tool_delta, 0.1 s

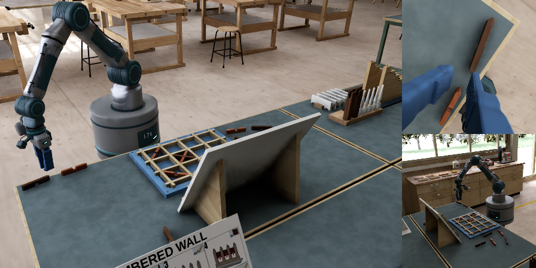R -610 760 1166, 0 100 2, -73 -1 69, 24. Base. Camera 825, 0 47 88, 100 0 0

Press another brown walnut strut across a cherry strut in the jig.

R535515507500501505500 B500500500
